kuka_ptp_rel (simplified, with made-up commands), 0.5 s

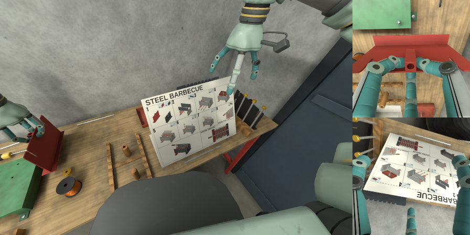R joints 124 46 -94 96 -115 136 93, 453 -259 1149, 0 0 -100, 0 100 0, 142, tips 0 -82 147, 71 41 147, -71 41 147. L joints 96 69 -85 91 -131 124 23, 468 474 967, 0 0 -100, 71 70 0, 8, tips 0 15 145, 13 -9 145, -5 -3 146. Torso joints 315. Base. Camera 106 -11 1351, 68 -12 -72, -16 -99 0

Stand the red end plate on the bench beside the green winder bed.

L: PTP_REL {A1 -4.44, A2 0.40, A3 1.02, A4 0.66, A5 1.47, A6 -5.00, A7 1.66}
L: GRIP(37.8)
